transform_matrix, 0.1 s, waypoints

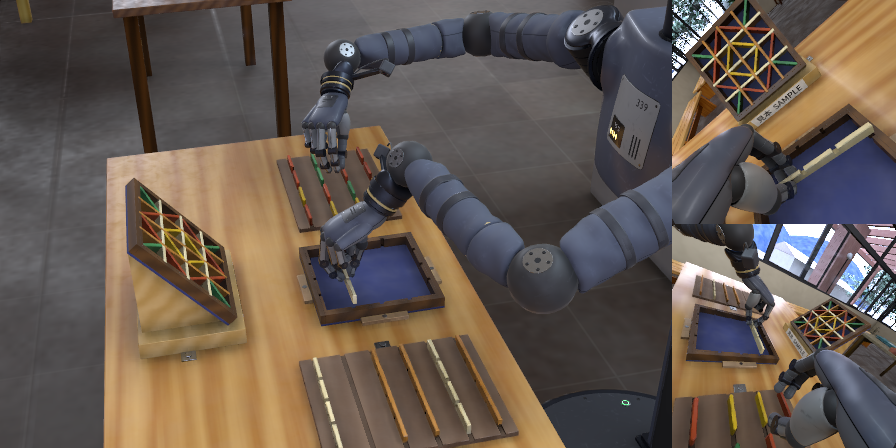R 540 -319 96, 0 34 -94, 57 77 28, 23, tips 15 28 124, 24 66 125, 6 67 125, -10 40 66, -22 39 59. L 588 -36 47, 2 1 -100, -100 0 -2, 2, tips 14 -37 124, 23 -55 125, 6 -54 126, -10 -43 57, -22 -42 53. Base. Camera 832 1222 929, -16 -84 -53, -98 20 -3
right matrix: -0.818 0.575 0.000 0.540 0.540 0.769 0.342 -0.319 0.197 0.279 -0.940 0.096; gripper: 0.023; thumb: 0.015 0.028 0.124; index: 0.024 0.066 0.125; middle: 0.006 0.067 0.125; ring: -0.010 0.040 0.066; little: -0.022 0.039 0.059
left matrix: -0.001 -1.000 0.018 0.588 -1.000 0.001 0.008 -0.036 -0.008 -0.018 -1.000 0.047; gripper: 0.002; thumb: 0.014 -0.037 0.124; index: 0.023 -0.055 0.125; middle: 0.006 -0.054 0.126; ring: -0.010 -0.043 0.057; little: -0.022 -0.042 0.053
base: 0.000 0.000 0.000

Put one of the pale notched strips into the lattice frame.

right matrix: -0.819 0.574 0.000 0.540 0.540 0.769 0.342 -0.319 0.196 0.279 -0.940 0.096; gripper: 0.024; little: -0.021 0.039 0.060
left matrix: -0.003 -1.000 0.018 0.588 -1.000 0.003 0.007 -0.035 -0.007 -0.018 -1.000 0.044; gripper: 0.000; thumb: 0.016 -0.046 0.122; index: 0.023 -0.052 0.124; middle: 0.006 -0.049 0.123; little: -0.022 -0.041 0.053
base: 0.000 0.000 0.001
